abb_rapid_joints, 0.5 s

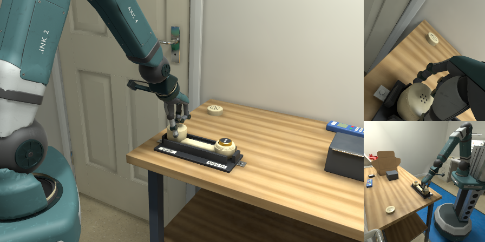R joints -30 17 126 0 0, 476 257 60, 0 0 -100, 87 50 0, 26, tips -4 19 125, 35 74 125, 7 45 81. Torso joints 529. Base. Camera 106 -577 480, 39 83 -40, 91 -42 1
MoveAbsJ [-30.0,16.5,126.5,0.2,-0.1], vmax, fine, tool0;
g_MoveTo 25.6;
Set_thumb [-4.0,19.0,124.7];
Set_index [34.6,74.0,125.5];
Set_middle [6.5,45.3,81.1];
Set_torso [529.0];
Set_base [0.0,0.0,0.0];

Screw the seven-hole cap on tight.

g_MoveTo 16.4;
Set_thumb [17.7,31.2,121.6];
Set_index [18.3,61.9,122.5];
Set_middle [6.5,45.3,81.2];
Set_base [-0.1,0.0,0.0];
